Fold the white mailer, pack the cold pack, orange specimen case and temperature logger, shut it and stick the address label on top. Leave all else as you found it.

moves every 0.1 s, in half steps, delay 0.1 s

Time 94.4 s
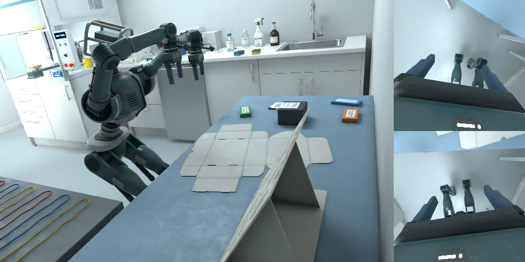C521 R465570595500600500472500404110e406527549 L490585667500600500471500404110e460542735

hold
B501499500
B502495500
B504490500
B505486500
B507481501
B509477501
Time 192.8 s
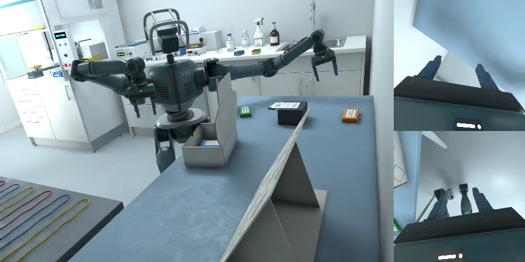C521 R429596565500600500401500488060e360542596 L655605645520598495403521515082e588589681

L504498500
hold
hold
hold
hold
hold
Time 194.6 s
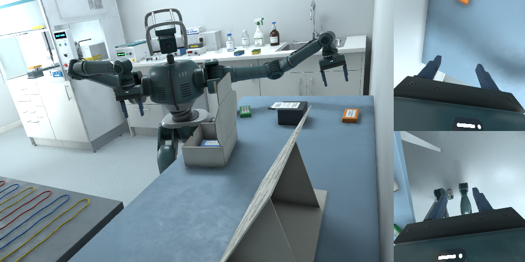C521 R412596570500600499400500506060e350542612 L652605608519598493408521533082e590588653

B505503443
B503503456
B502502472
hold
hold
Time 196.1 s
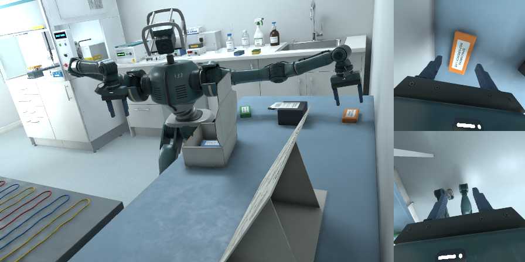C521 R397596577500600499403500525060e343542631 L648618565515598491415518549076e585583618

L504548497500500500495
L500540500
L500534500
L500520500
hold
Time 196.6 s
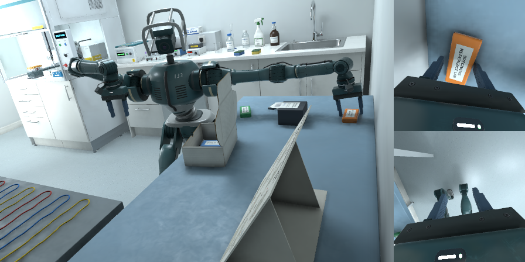C521 R397596577500600499403500525060e343542631 L648629564515599492415517549070e585585620

hold
L500500500500500500495
hold
L500500500500500500495
L500498500500500500495
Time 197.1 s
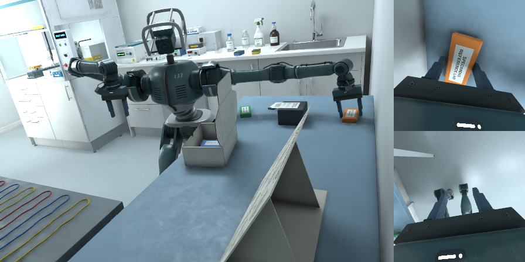C521 R397596577500600499403500525060e343542631 L648630564515598491415517549063e585585620

L500498500500500500495
L500500500500500500495
L500500500500500500495
hold
L500496500500500500495
L500478500
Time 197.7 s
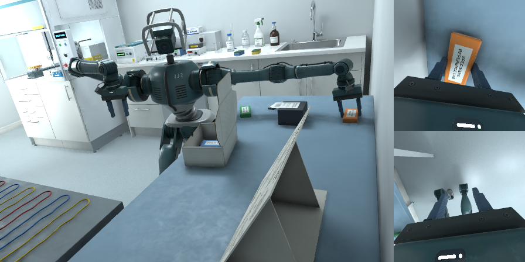C521 R397596577500600499403500525060e343542631 L648629564515599492415517549057e585585620

L498456499
L493436496
L485426495
L463430484500498500500
L440442472
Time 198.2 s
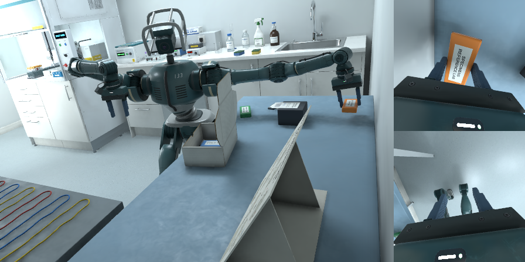C521 R397596577500600499403500525060e343542631 L645614563515598491414518549057e585582617

L421452461500496500500
L412458452
L405466443501496503500
L403474440501494503500
L403478440500492500500
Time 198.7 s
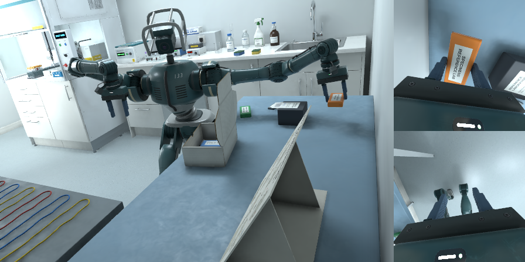C521 R397596577500600499403500525060e343542631 L625604552515598492413517546057e585582617

L404476441500492500500
L410476443499494502500
L420480449499496502500
L449488468
L479494487
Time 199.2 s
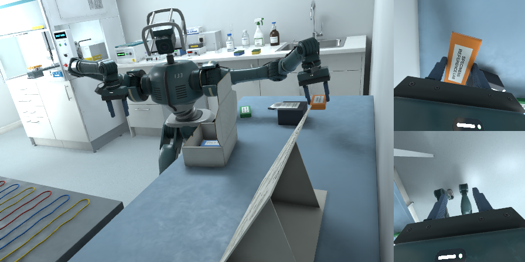C521 R397596577500600499403500525060e343542631 L601598537516598493410518541057e581578608

hold
L502500501500500500500
hold
hold
L502500501
L502500501
L502500501
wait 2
B500499502
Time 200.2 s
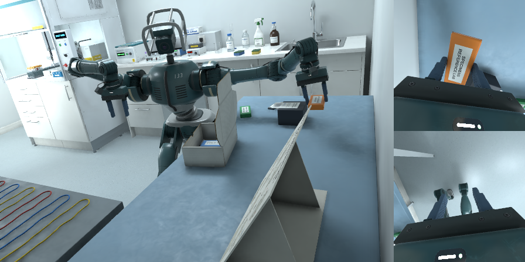C521 R397596577500600499403500525060e343542631 L601598537516598493410517541057e581578608

B501497506
B502494512
B504491519
B505487526
B507484532
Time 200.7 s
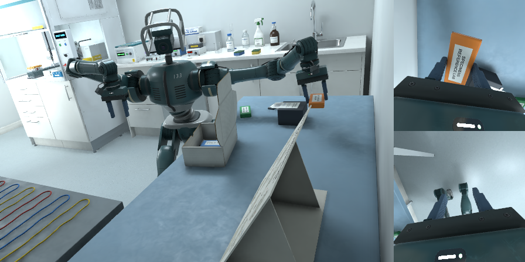C521 R397596574500600499402500520060e341542624 L604599544516598493408517536057e580578614

B508481538
B509478543
B510475549
B511473555
B513471559
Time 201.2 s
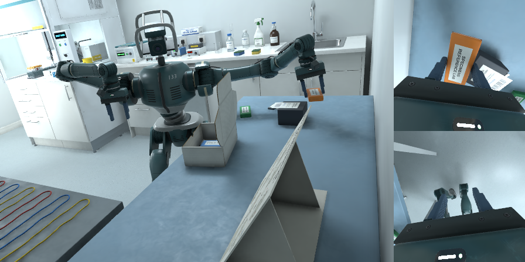C521 R400596563500600499400500504060e337542604 L609598568517598496404517521057e574578632

B514469564
B515467568
B515465571
B516464574
B517462577
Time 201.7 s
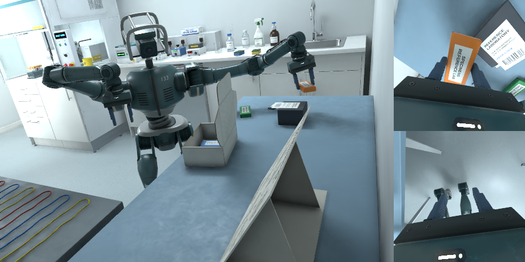C521 R408596548500600500402500479060e337542571 L609598604517598500402517496057e560578658

B518461580
B518460581
B519460582
B519460582
B519460583
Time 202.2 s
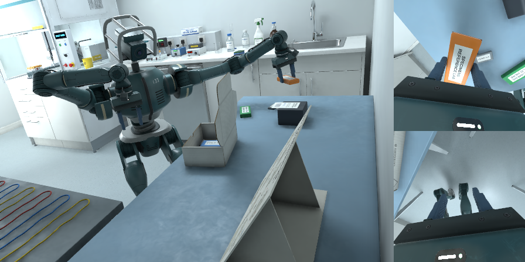C521 R422596533500600500413500451060e347542535 L598598645517598505407517468057e535578682

B518461581
B517462579
B517462578
B516463574
B516464573
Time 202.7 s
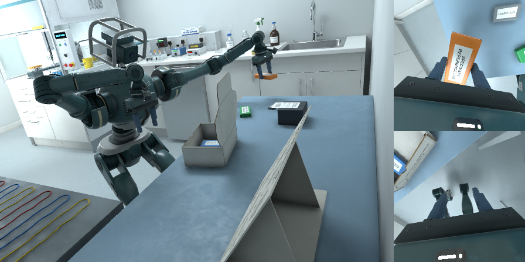C521 R439596523500600500430500429060e367542504 L577598680514598510420517443057e506578698

B515466570
B515468566
B513470560
B512472556
B511475552
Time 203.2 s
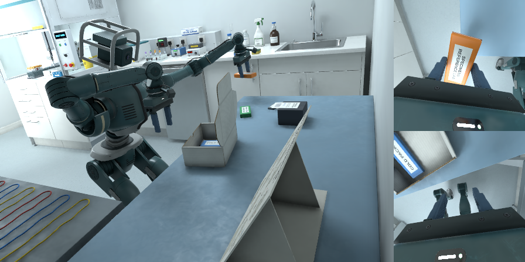C521 R454596519500600500447500415060e385542486 L554598701512598513434517427057e484578704

B510478546
B508480541
B507483535
B505486528
B504489521
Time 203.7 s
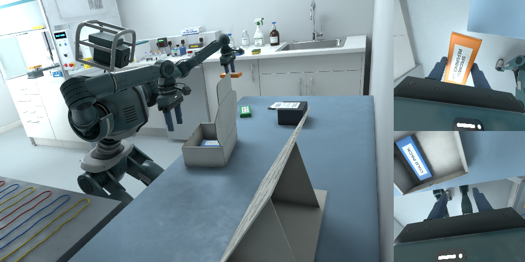C521 R465596518500600500461500408060e404542473 L535598714510598514446517417057e462578705

B503492515
B502496508
hold
hold
hold
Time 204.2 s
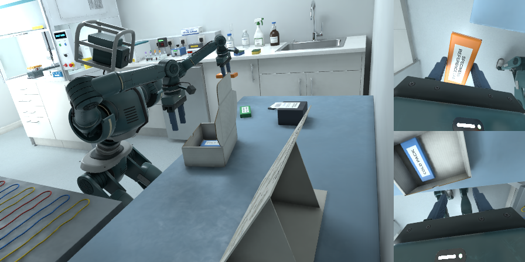C521 R467596518501600500464500407060e408542471 L531598716509598515449517416057e459578705

hold
R467498481501510503493 L492500462
R435494461503520504485 L481498426500498500500
R429490442503528504500 L475496411
R442486433504532506500e429520469 L478498419497498501500
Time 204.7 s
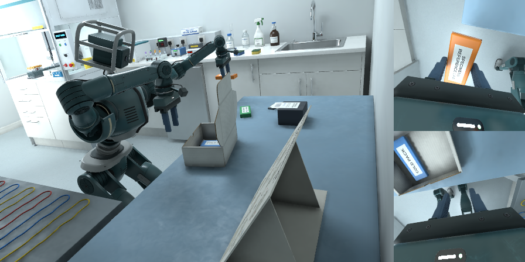C521 R457595511499600501453501412045e397545466 L528598704510598516449518416057e457579706

R462484429503534508491e440520477 L482502424496498503500
R483480422505536507500e457518483 L480500419e501490498
R501480418505540507500e474514489 L480498411499498502500e504484497
R519476413505544507492 L476496401497496501500e507482495
R540470408507554508500 L473498388497496501500e517480488
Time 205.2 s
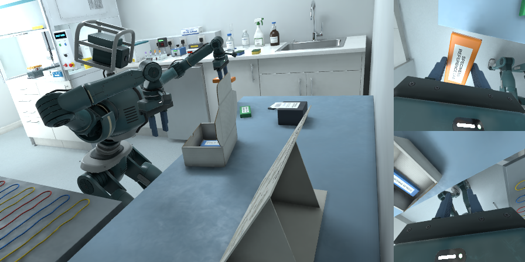C521 R454590490494600508425501433028e387549462 L523598682508599514451517414057e458577705

R557468410510562507500 L472498381497496501500e524474483
R571468417513572506500 L470498373497496501500
R573472434513574504500 L469498375497494501500
R570476455514576503500 L471498376496494503500
R570478468515578501497 L470498373496494503500e546454454
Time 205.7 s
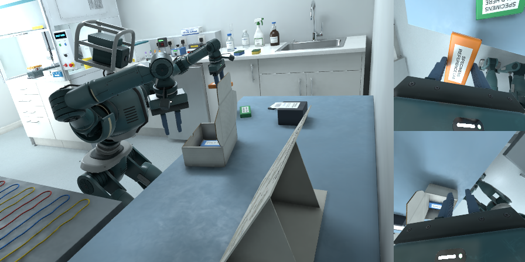C521 R468583472496598521401500483028e396547464 L516598654508599514455516412057e464571701

R573480474514576498500 L469498375
R564482479513562497500 L472498374497496501500
R537490489506532496500 L472498374497494501500
L472498374497494501500e548454421
L469498375496496500500e543456414
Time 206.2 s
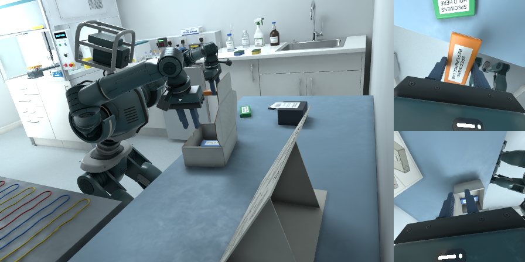C521 R482579467510595529405500532025e406546468 L507597619506599513459514410057e479557682

L470500373496496503500e540460406
L471500371496496503500e538466398
L472498369497496501500e532468391
L472500369496496500500e525474387
L472500372496496500500e517480386
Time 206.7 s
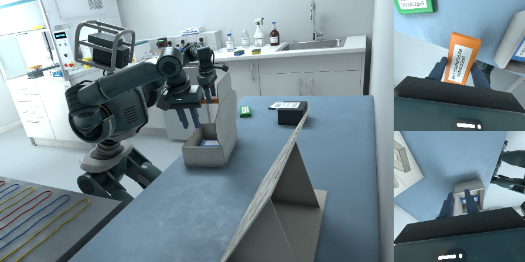C521 R482579467510595529405501532025e406546468 L499598586504599511463512408057e488547655

L473502375497496501500e511486385
L474502373497496501500e504492381
L476504374496496500500e495498381
L479506373e486504381
L481506372498498499500e477510377
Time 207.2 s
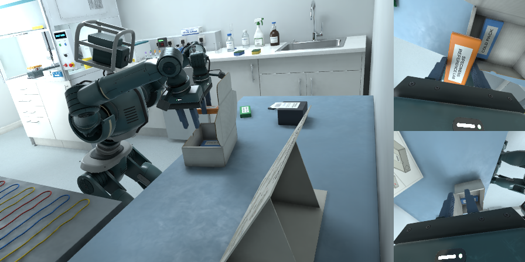C521 R482579467510595529405500532025e406546468 L492598554503599510466510406057e488546624

L483508377498498499500e471516380
L486510390e466522394
L490512399496498500500e463524401
L493514402
L494512423
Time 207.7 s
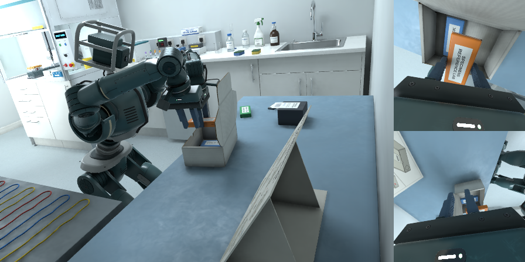C521 R482579467510595529405500532025e406546468 L489601528503600509468509406057e481550601

L496506458
hold
hold
hold
hold
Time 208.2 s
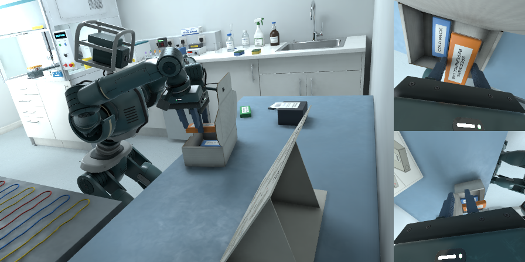C521 R482579467510595529405500532025e406546468 L488602520503600508468509406057e475554590

hold
L503500499
hold
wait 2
L512522495
L520548492
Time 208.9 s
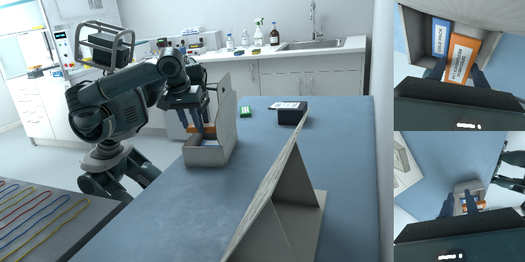C521 R482579467510595529405500532025e406546468 L489602520503600508468508406057e475555589

L519574494
L508582497e515534501
L502584501e514530498
L500576500
L500558500
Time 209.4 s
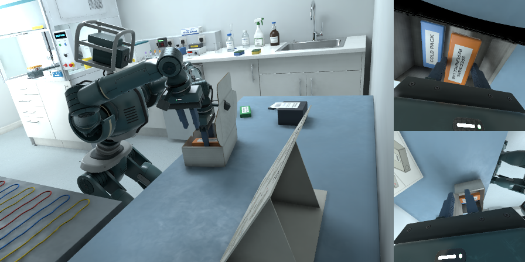C521 R482579467510595529405500532025e406546468 L491620519503600508468509406057e478562589

L499540502500500500511
L500518500
hold
L498500499
hold
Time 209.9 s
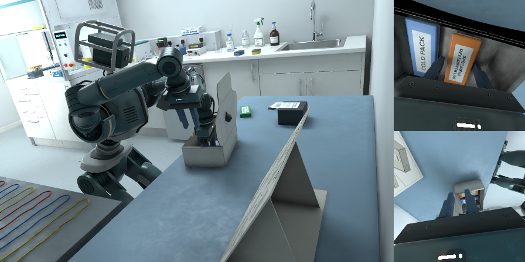C521 R482579467510595529405500532025e406546468 L491629519503600508468508406068e479566589

L500500500
hold
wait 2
L500474500
L498444499
L495414502
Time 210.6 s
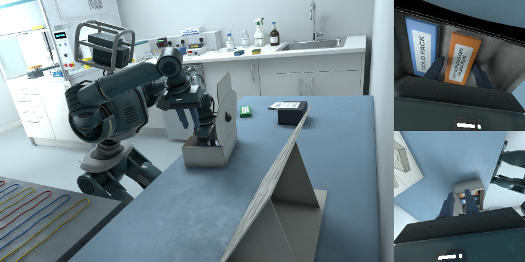C521 R482579467510595529405500532025e406546468 L491626519503600508468508406068e479564589

L492402507e485448504
L495404522
L498418539499502497505
L508446564
L515468586498504495507
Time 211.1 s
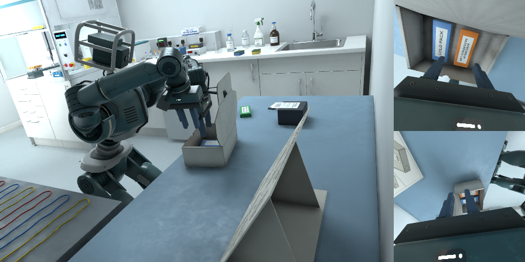C521 R482579467510595529405500532025e406546468 L490603525504600507467508406073e480551598

L526482605496506494500e541464615
Re501494503 L531484616497506492505
L536486621496506491500
L540488621494508490505
L547490620495510488500
